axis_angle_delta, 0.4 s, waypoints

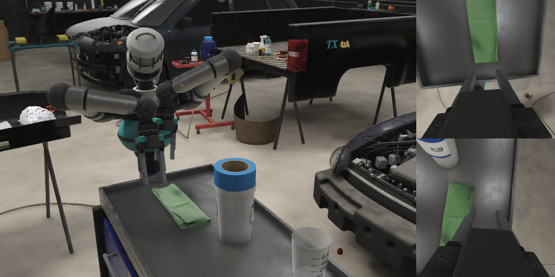R 481 -141 1240, 46 -8 -88, 4 -99 11, 48. L 293 -38 1228, 17 -13 -98, 3 -99 14, 48. Camera 1620 -517 1828, -84 41 -36, 44 90 -1

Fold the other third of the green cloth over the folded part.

done
